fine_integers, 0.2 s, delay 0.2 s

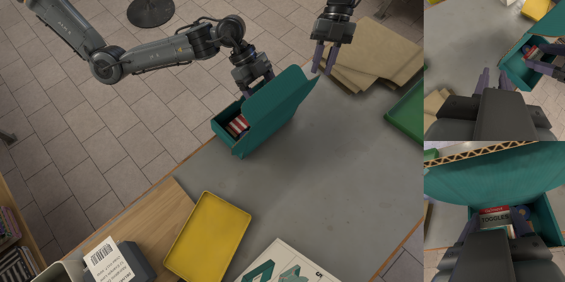R 677 65 115, 73 0 -68, 0 -100 0, 69. L 725 222 155, 40 -58 -71, -81 -59 3, 24. Base. Camera 901 -282 722, -35 22 -91, 65 76 -6
67746,6529,11483,28785,-38,12511,6865,72517,22153,15458,23337,-11646,9401,2444,0,0,0

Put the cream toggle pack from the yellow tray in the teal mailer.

69376,6522,6545,28784,-35,12512,6690,72506,22139,15444,23338,-11644,9400,2444,-6,0,0
